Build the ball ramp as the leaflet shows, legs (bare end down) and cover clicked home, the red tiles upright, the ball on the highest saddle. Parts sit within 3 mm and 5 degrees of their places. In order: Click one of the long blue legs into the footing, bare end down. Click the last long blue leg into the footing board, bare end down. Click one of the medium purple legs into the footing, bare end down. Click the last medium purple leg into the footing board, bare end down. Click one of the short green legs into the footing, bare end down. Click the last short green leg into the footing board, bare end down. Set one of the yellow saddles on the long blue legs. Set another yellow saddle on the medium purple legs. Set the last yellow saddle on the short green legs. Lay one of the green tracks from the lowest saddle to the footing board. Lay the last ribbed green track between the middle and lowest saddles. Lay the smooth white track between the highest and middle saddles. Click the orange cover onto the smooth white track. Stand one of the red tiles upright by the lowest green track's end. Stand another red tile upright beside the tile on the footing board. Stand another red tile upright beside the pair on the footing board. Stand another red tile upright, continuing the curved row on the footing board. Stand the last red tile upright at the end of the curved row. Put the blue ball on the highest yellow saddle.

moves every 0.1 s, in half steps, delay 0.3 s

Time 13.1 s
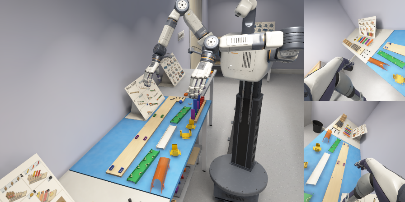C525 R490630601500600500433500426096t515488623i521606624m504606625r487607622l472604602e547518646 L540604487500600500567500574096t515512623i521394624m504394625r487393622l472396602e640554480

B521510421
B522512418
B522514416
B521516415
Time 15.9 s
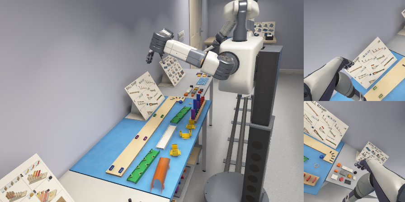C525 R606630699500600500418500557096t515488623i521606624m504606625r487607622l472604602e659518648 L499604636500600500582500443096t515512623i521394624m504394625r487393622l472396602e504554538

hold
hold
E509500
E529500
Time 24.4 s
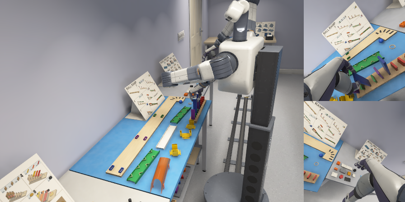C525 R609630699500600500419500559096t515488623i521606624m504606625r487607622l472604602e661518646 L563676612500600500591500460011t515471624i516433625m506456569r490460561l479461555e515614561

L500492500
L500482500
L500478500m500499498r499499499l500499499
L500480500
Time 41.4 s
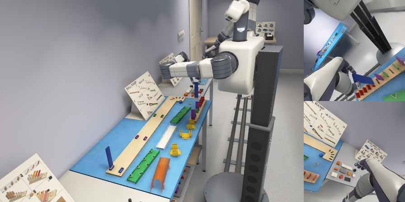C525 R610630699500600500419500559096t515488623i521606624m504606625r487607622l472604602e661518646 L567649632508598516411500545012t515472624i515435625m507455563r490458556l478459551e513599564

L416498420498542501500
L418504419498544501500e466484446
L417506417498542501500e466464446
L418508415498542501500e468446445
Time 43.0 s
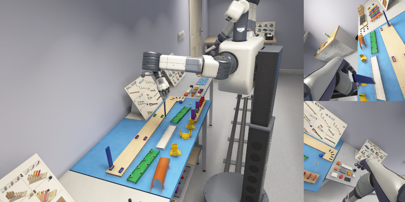C525 R609630699500600500419500559096t515488623i521606624m504606625r487607622l472604602e661518646 L503650565518598501495500600012t515472624i515435625m507455563r490458556l478459551e492573516

L425520404498524501500e509504417
L425520404498522501500
L426520406499520503500
L426520406501518502500
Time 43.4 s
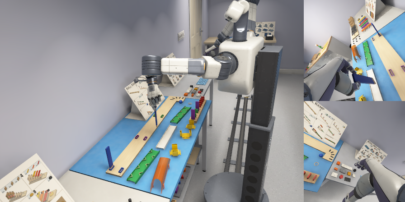C525 R609630699500600500419500559096t515488623i521606624m504606625r487607622l472604602e661518646 L487653546518598499514499599012t515472624i515435625m507455563r490458556l478459551e492574498

L425520404501516502500
L427520403499514503500
L427522403499512503500
L428522405501510502500e521528447
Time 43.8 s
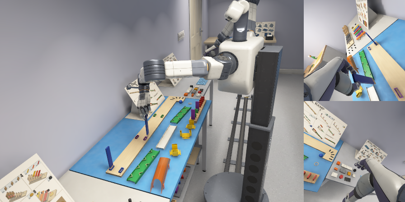C525 R609630699500600500419500559096t515488623i521606624m504606625r487607622l472604602e661518646 L473657527517598496528499596012t515472624i515435625m507455563r490458556l478459551e495575483

L427522403500508500500
L427524403501506502500
L430524405499506503500e517526467
L433526408499504503500e512526477
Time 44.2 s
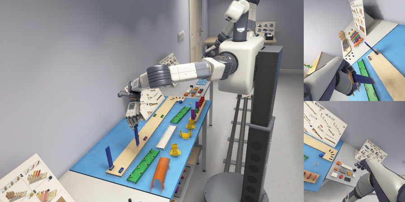C525 R609630699500600500419500559096t515488623i521606624m504606625r487607622l472604602e661518646 L458661507517598494536499593012t515472624i515435625m507455563r490458556l478459551e499579470

L440524418e505518490
L450522436
L468522458
L483524478
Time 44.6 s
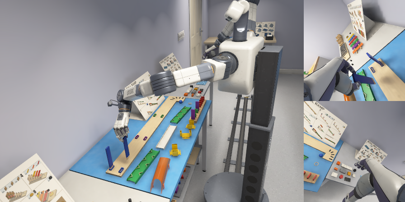C525 R609630699500600500419500559096t515488623i521606624m504606625r487607622l472604602e661518646 L444666488517598493540499592012t515472624i515435625m507455563r490458556l478459551e503584464

L491520492
hold
L500504500
hold
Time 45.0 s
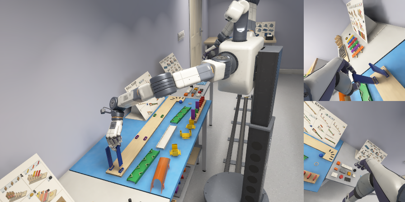C525 R609630699500600500419500559096t515488623i521606624m504606625r487607622l472604602e661518646 L437671478517598493540500592012t515472624i515435625m507455563r490458556l478459551e502586464

hold
Lt500485496r500499499
hold
hold
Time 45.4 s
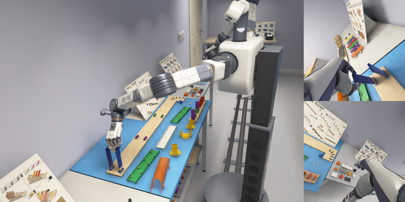C525 R609630699500600500419500559096t515488623i521606624m504606625r487607622l472604602e661518646 L437672478516598493540500592012t515472624i515435625m507455563r490458556l478459551e502586465

hold
hold
L498500501
hold
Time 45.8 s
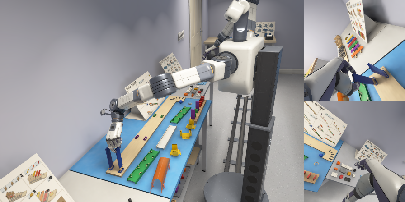C525 R609630699500600500419500559096t515488623i521606624m504606625r487607622l472604602e661518646 L437672478516598493540500592012t514472624i515435625m507455563r490457556l478459551e502586465

hold
hold
hold
L498500501499496503500
L498502501
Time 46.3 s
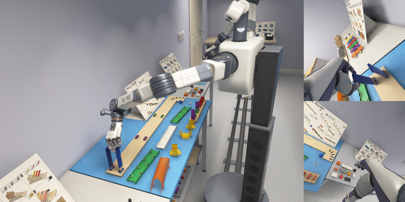C525 R609630699500600500419500559096t515488623i521606624m504606625r487607622l472604602e661518646 L437672478516598493540500592012t514472624i515435625m507455563r490457556l478459551e502586465

L498504501
L500504500
L501504502
L501506502
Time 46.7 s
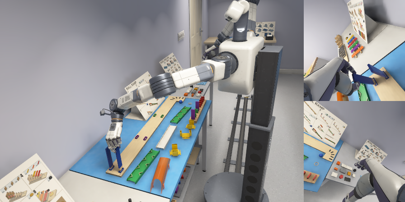C525 R609630699500600500419500559096t515488623i521606624m504606625r487607622l472604602e661518646 L436672478515599493538501592012t514472624i515435625m507455563r490457556l478459551e502586465

L500508500
L500508500
L500506500
L500504500
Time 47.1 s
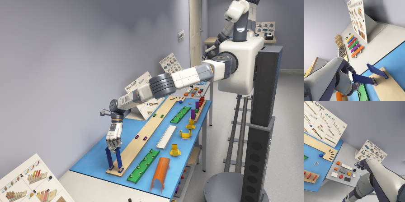C525 R609630699500600500419500559096t515488623i521606624m504606625r487607622l472604602e661518646 L436673478515599493538501592012t514472624i515435625m507455563r490457556l478459551e501587466

Lt502485496
hold
hold
L500504500
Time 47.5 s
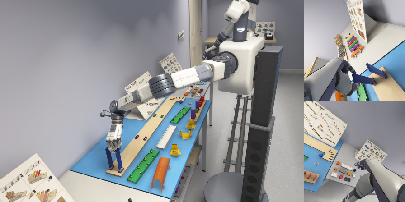C525 R609630699500600500419500559096t515488623i521606624m504606625r487607622l472604602e661518646 L436675478515599493538501592012t514472624i515435625m507455563r490457556l478459551e501587466

L500508500
L500510500
L500508500
L500508500
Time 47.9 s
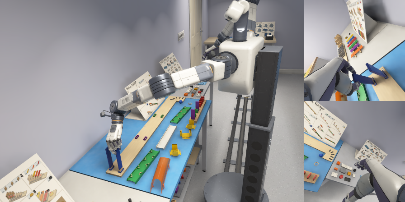C525 R609630699500600500419500559096t515488623i521606624m504606625r487607622l472604602e661518646 L436675478515599493538501592012t514472624i515435625m507455563r490457556l478459551e501587466

L499508498
hold
hold
L499500498
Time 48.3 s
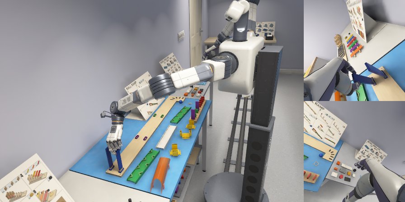C525 R610630699500600500419500559096t515488623i521606624m504606625r487607622l472604602e661518646 L436676478515599493538501592012t514472624i515435625m507455563r490457556l478459551e501588467

L499494498
L499494498
hold
Lt503485496
hold
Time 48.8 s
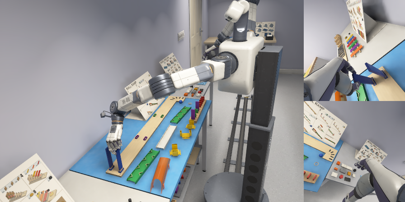C525 R609630699500600500419500559096t515488623i521606624m504606625r487607622l472604602e661518646 L436676478515599493538501592012t514472624i515435625m507455563r490457556l478459551e501588467

hold
L500498500t501492498i501507498
L500500500t499500500i500499500
Lt500502500i500498500
L500498500t500504500i500496500
L500484500t500506500i500493500m500501503r500501502l500501501
L503470501t500506500m500501507r500502506l501503503
L512462513500496500500m500502507r500501505l500502505
L527464525500490500500t501500500i500499500m499500506r500501503
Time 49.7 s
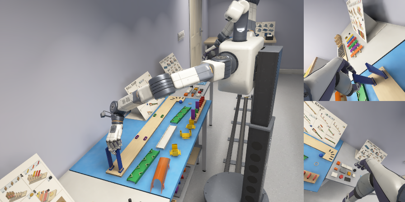C525 R609630699500600500419500559096t515488623i521606624m504606625r487607622l472604602e661518646 L436675478515599493538501592017t514475624i515432625m507455563r490457556l478459551e501588466

L549472548501482502500m499500505r500500502l500500502
L567480565501474502500r500500502l501500502
L580488580501470502500m500500502r500500502e495488512
L585494582501470502500r500500502l501500502
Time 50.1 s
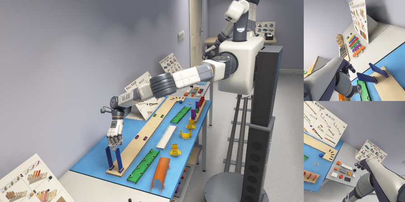C525 R609630699500600500419500559096t515488623i521606624m504606625r487607622l472604602e661518646 L439669480515599493536501593024t514481624i515426625m507457570r490459561l478461555e502585464

L587500583501468502500r500500502l500500502
L585502584501468502500r500500502
L586504586501468502500r500500502l500500502
L586506586501468502500
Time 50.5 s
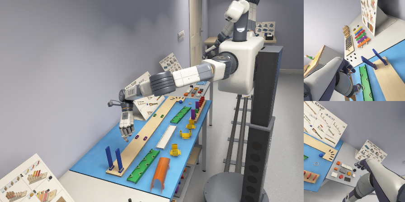C525 R609630699500600500419500559096t515488623i521606624m504606625r487607622l472604602e661518646 L453666495513599497517501598023t515479624i515426625m506457574r490459563l479461557e502584465

L588508585501466502500e478506545
L588510585501468502500e478506549
L588510585501468502500e479506553
L588512585501468502500e480510557
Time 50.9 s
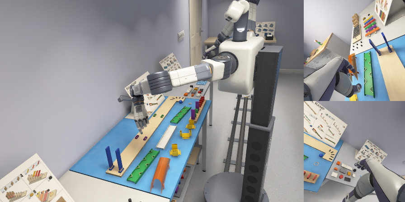C525 R609630699500600500419500559096t515488623i521606624m504606625r487607622l472604602e661518646 L470666512511599500495501600023t515479624i515426625m506457574r490459566l479461560e498585472

L586512586500468500500
L586512586500468500500
L586514586501466502500
L588514585501466502500
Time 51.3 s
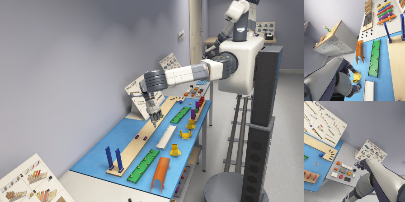C525 R609630699500600500419500559096t515488623i521606624m504606625r487607622l472604602e661518646 L488668529508600502474500596023t515479624i515426625m506457574r490459566l479461560e494586482

L588516585501468502500
L589514587501468502500e495520575
L589516587501468502500e498522580
L589516587498468501500e501522577
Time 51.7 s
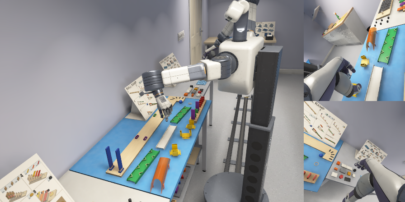C525 R609630699500600500419500559096t515488623i521606624m504606625r487607622l472604602e661518646 L505670545506600503453500588023t515479624i515426625m506457574r490459566l479461560e491590495

L588518585498468501500e506528580
L586518586501466502500e511524580
L586520586501468502500e516530577
L586520586500468500500e520532577
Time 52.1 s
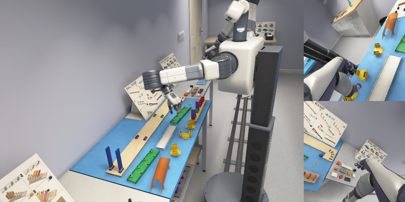C525 R609630699500600500419500559096t515488623i521606624m504606625r487607622l472604602e661518646 L522673562503600502435500576023t515479624i515426625m506457574r490459566l479461560e491595511

L585522584498468501500
L583524583498468501500
L571524572500474500500
L559524559500478500500
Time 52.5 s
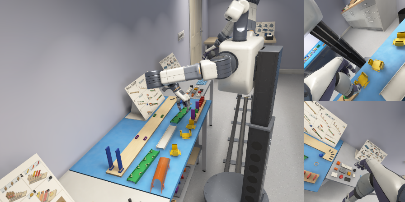C525 R609630699500600500419500559096t515488623i521606624m504606625r487607622l472604602e661518647 L539676579501600501420500560023t515479624i515426625m506457574r490459566l479461560e494600527

L537526537501486502500
L521530521503492501500
L509534508502496499500
L503532503
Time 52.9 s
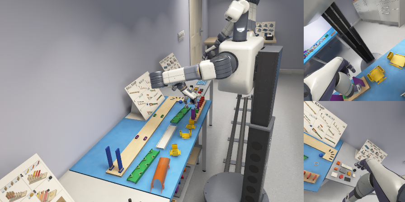C525 R609630699500600500419500559096t515488623i521606624m504606625r487607622l472604602e661518646 L553681593500600499410500544023t515479624i515426625m506457574r490459566l479461560e499606540

L500520500
L500510500
L500502500
hold
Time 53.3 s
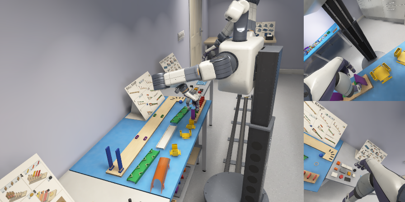C525 R609630699500600500419500559096t515488623i521606624m504606625r487607622l472604602e661518646 L556687596500600500409500541023t515479624i515426625m506457574r490459566l479461560e502610543

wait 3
L500498500t500496500i500504500
hold
L501498502t500496500i500504500
Lt500497500i500504500
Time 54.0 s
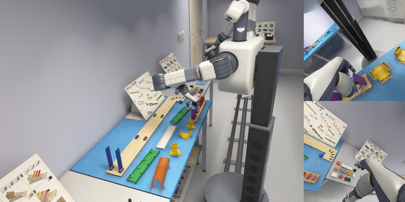C525 R609630699500600500419500559096t515488623i521606624m504606625r487607622l472604602e661518646 L556688596500600500409500541023t515479624i515426625m506457574r490459566l479461560e502610543

Lt500497500
Lt500497500i500504500
Lt500497500i500504500
L500498500t500501500i500499500
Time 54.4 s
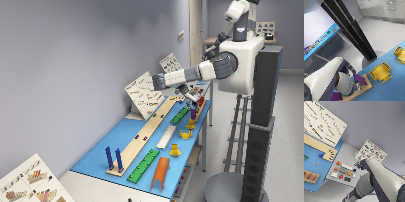C525 R609630699500600500419500559096t515488623i521606624m504606625r487607622l472604602e661518646 L556688596500600500409500541016t515475624i515430625m506457574r490459566l479461560e502610543

L500486500t500496499i500504499l500500499
L497472499t500491498i501509498m500500497r500500497l501500497
L487460493500506500500t501487497i502512497
L474454485500512500500m500500497r500500497l501499497
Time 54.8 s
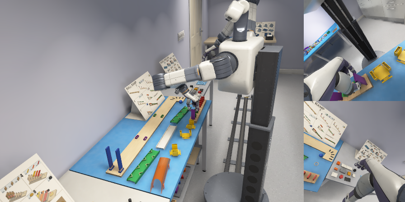C525 R609630699500600500419500559096t515488623i521606624m504606625r487607622l472604602e661518646 L556688596500600500409500541014t515474624i515432625m506457574r490459566l479461560e502610543

L454456475500524500500t501488497i501512497m500500497r500500497l501500497
L437464466500534500500m500500497l501500498
L424470459498540501500m500500497r500500497l500500498
L422478458498540501500m500500497r500500497l500500498
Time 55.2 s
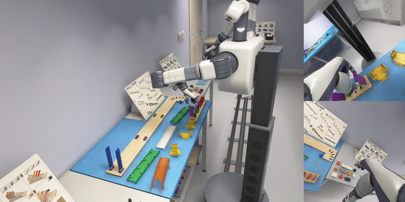C525 R609630699500600500419500559096t515488623i521606624m504606625r487607622l472604602e661518646 L553680594500600500411500546012t515472624i516434625m506457571r490459563l479461556e500606541

L422484458498540501500
L419488456498542501500m500500497r500499497l500499498
L420490458498542501500
L420492458500540500500
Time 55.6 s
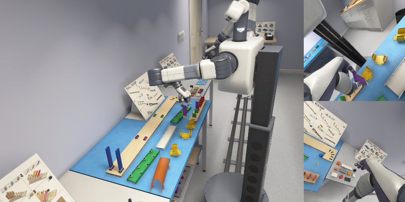C525 R609630699500600500419500559096t515488623i521606624m504606625r487607622l472604602e661518646 L538674586500600501426500568012t515472624i515434625m506456567r490460559l479461554e496600536

L420494458501540502500m500499498r499499499l500499499
L421496456499540503500
L422496458499542503500
L422498458498542501500e492478469
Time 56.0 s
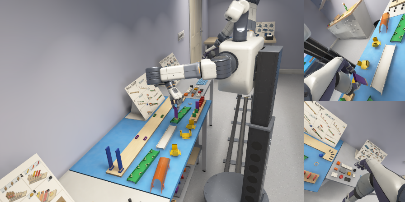C525 R609630699500600500419500559096t515488623i521606624m504606625r487607622l472604602e661518646 L522672578501600501448500586012t515472624i515434625m506456564r490459557l479460552e494596530

L422502458500542500500e493476471
L422502458500540500500
L421504456501540502500
L419506456501540502500
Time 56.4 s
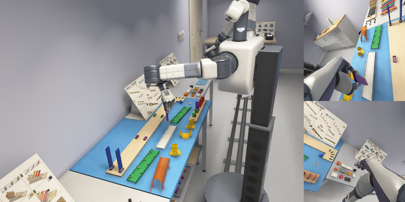C525 R609630699500600500419500559096t515488623i521606624m504606625r487607622l472604602e661518646 L506671569500600500475500597012t515472624i515434625m506455563r490458556l478459551e492592523

L422510458501542502500
L422512460499540503500
L422516460498540501500
L424522459500540500500
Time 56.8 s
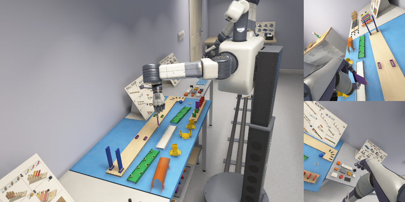C525 R609630699500600500419500559096t515488623i521606624m504606625r487607622l472604602e661518646 L490673560500600501503499600012t515472624i515434625m506455563r490458556l478459551e491588515

L433530462501536502500
L447534471501528502500
L467538483501516502500
L486536494500508500500
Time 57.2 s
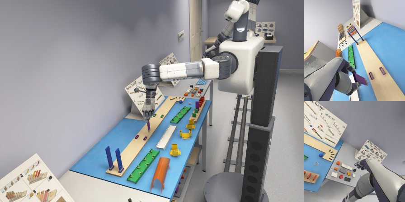C525 R609630699500600500419500559096t515488623i521606624m504606625r487607622l472604602e661518646 L474676552501600501531499595012t515472624i515434625m506455563r490458556l478459551e490587508

L497524499
hold
hold
hold
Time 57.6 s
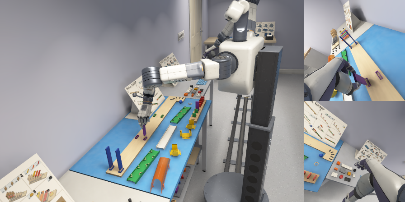C525 R609630699500600500419500559096t515488623i521606624m504606625r487607622l472604602e661518646 L468683549501600500541499591012t515472624i515434625m506455563r490458556l478459551e490589505

hold
hold
L501500502
hold
hold
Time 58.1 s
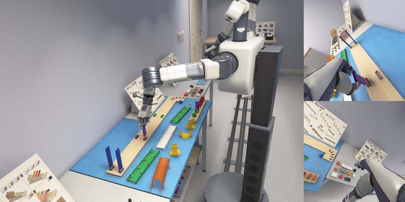C525 R609630699500600500419500559096t515488623i521606624m504606625r487607622l472604602e661518646 L468684549500600500541499591012t515472624i515434625m506455563r490458556l478459551e490590505

hold
L502502499499500503500
L503504501497500503500
L503506501
hold
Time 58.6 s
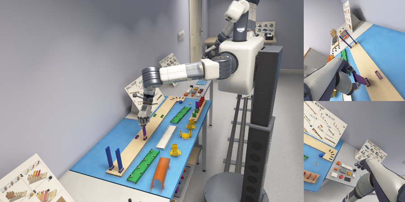C525 R609630699500600500419500559096t515488623i521606624m504606625r487607622l472604602e661518646 L468684549500600500541499591012t515472624i515434625m506455563r490458556l478459551e490590505

L500506500
L500506500
L500508500
L500506500
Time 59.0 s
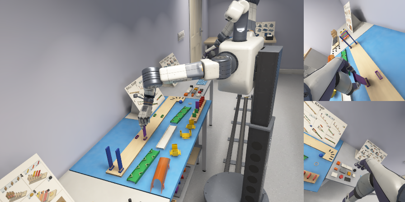C525 R609630699500600500419500559096t515488623i521606624m504606625r487607622l472604602e661518646 L469685549499600499541501591012t515472624i515434625m506455563r490458556l478459551e490591507

L500504500
hold
hold
L500504500
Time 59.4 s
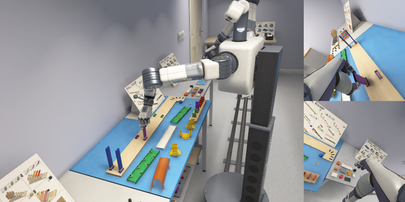C525 R609630699500600500419500559096t515488623i521606624m504606625r487607622l472604602e661518646 L469686549499600499541501591012t515472624i515434625m506455563r490458556l478459551e490591507

L500508500
L500510500
L500510500
hold
L500508500
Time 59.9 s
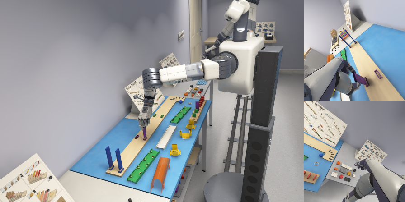C525 R609630699500600500419500559096t515488623i521606624m504606625r487607622l472604602e661518646 L469687549499600499541501591012t515472624i515434625m506455563r490458556l478459551e490592507

Lt499489497i502512497m500499500r500499499l500499500
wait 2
L499500498
L501494497
hold
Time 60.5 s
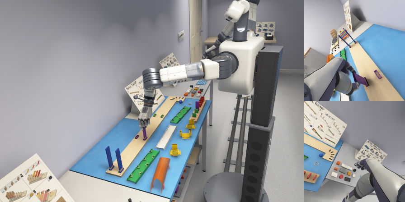C525 R610630699500600500419500559096t515488623i521606624m504606625r487607622l472604602e661518646 L469688549499600499541501591012t515472624i515434625m506455563r490457556l478458551e490592508

L500496500
hold
hold
hold
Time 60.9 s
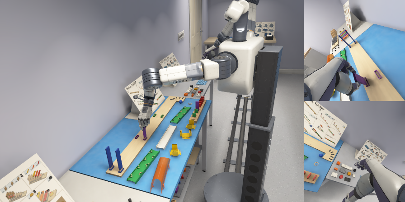C525 R609630699500600500419500559096t515488623i521606624m504606625r487607622l472604602e661518646 L469687549499600499541501591013t515472624i515434625m506455563r490457556l478458551e490592507

L500500500t500494499i501506499
Lt501500500i500501500
Lt500502500i500498500
Lt500504500i500496500
L500486500t499507500i500493500m500501503r500501502l500501501
L503472501t500506500m500501506r501503503l501502505
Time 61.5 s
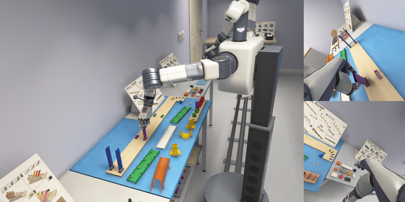C525 R609630699500600500419500559096t515488623i521606624m504606625r487607622l472604602e661518646 L469687549499600499541501591014t515473624i515433625m506455563r490457556l478458551e490592507

L511468509500496500500r500502506l500501503
L527474519500488500500m500500506r500501504l501501505e499486517
L550482539500478500500m500500505l501501504
L568486554500470500500t500499500i500501500m500501505r500500502
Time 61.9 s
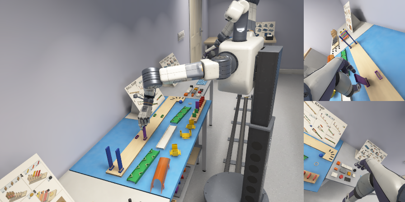C525 R609630699500600500419500559096t515488623i521606624m504606625r487607622l472604602e661518646 L469684549499600499541501591023t515479624i515427626m506456566r490459558l478459553e490590506

L584490566500464500500r500500502l500501502
L589492568500460500500r500500502
L592494572499458498500r500500502l500500501
L590494572501458497500r500500502
